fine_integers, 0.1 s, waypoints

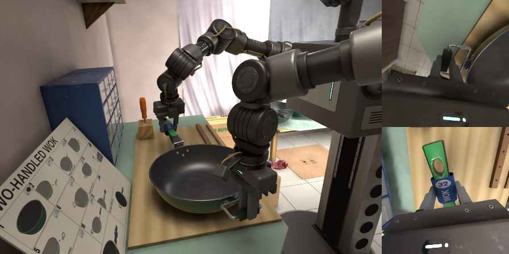R 649 -156 131, 8 -28 -96, -97 -26 0, 46. L 516 331 104, 0 0 -100, 27 -96 0, 19. Base. Camera 699 729 475, -15 -92 -36, -98 18 -5
64909,-15584,13098,23366,-17888,3534,4584,51587,33120,10371,31084,4281,-20,1900,0,0,0

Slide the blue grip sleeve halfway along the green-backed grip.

64887,-15521,13060,23348,-17968,3468,6309,51612,33144,10350,31108,4103,-24,3600,1,0,-5
